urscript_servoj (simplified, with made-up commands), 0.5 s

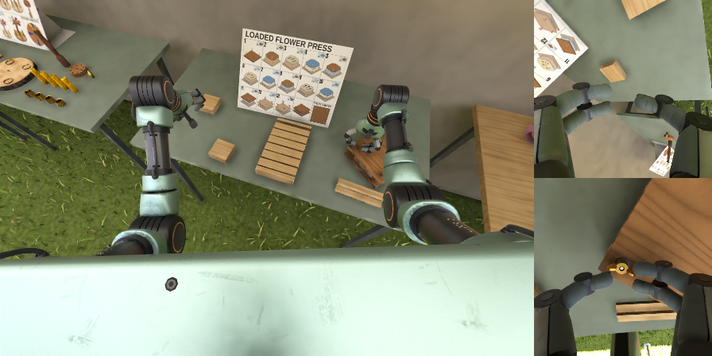R joints 31 15 65 13 -96 110, 572 -361 71, 0 0 -100, -44 -90 0, 21, tips 0 -20 130, 12 19 131, -12 18 131. L joints 21 -1 101 0 -87 -55, 634 232 216, 58 -1 -82, -47 82 -34, 24, tips 0 22 129, 12 -20 131, -12 -20 130. Torso joints 802. Base. Camera 117 -3 742, 45 -1 -89, -3 -100 0
right: servoj([0.5415, 0.2578, 1.1307, 0.2206, -1.6838, 1.9150])
right: rq_move(212)
right: set_thumb([0.000, -0.020, 0.130])
right: set_index([0.012, 0.019, 0.131])
right: set_middle([-0.012, 0.018, 0.131])
left: servoj([0.3724, -0.0141, 1.7709, -0.0077, -1.5262, -0.9581])
left: rq_move(206)
left: set_thumb([0.000, 0.022, 0.129])
left: set_index([0.012, -0.020, 0.131])
left: set_middle([-0.012, -0.020, 0.130])
set_torso([0.802])
set_base([0.000, 0.000, 0.0000])

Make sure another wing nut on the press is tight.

right: servoj([0.5410, 0.2523, 1.1000, 0.2157, -1.6519, 1.9096])
right: rq_move(227)
right: set_thumb([0.000, -0.016, 0.130])
right: set_index([0.012, 0.014, 0.131])
right: set_middle([-0.012, 0.014, 0.131])
left: rq_move(205)
left: set_thumb([0.000, 0.021, 0.129])
left: set_middle([-0.012, -0.020, 0.131])
set_base([0.000, 0.000, -0.0003])
